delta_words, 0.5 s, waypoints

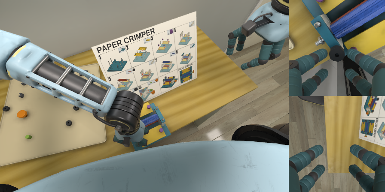R 273 296 275, 0 100 0, -45 0 89, 40, tips 19 -28 131, 19 28 131, -19 28 131, -19 -28 132. L -43 503 89, -1 100 -8, 99 0 -13, 28, tips 19 22 131, 19 -22 131, -19 -22 131, -19 22 131. Base. Head -13 63. Camera 601, 0 89 45, 100 0 0

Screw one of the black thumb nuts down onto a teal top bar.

R right 0 close 1i500500500m500500500r500500500 L right 20 away 11 ccw 76 close 1t500500500i500500500m500500500r500500500 B500500500
